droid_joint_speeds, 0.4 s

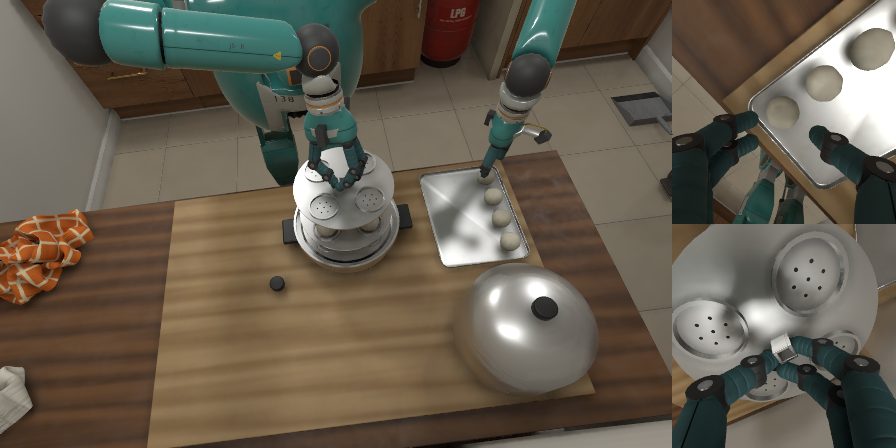R joints 130 43 -95 107 97 -71 32, 462 5 214, 31 2 -95, 50 85 18, 2, tips 0 -12 144, 12 14 147, -12 0 144. L joints 99 91 -96 112 -83 69 -9, 427 359 82, 0 0 -100, 65 -76 0, 45, tips 0 32 146, 12 -31 147, -12 -31 147. Torso joints 456. Base. Camera 887 -83 805, -50 8 -86, 27 96 -7

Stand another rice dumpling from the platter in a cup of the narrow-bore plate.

[-0.04, -0.02, -0.02, 0.01, -0.04, 0.03, 0.02, 1.00, 0.000, 0.000, 0.000, 0.000, 0.000, 0.000, 0.000, 0.000, 0.000, 0.00, 0.00, 0.00, 0.00, 0.00, 0.00, 0.00, 0.64, 0.000, 0.000, 0.000, 0.000, 0.000, 0.000, 0.000, 0.000, 0.000, 0.000, 0.000, 0.000, 0.000]
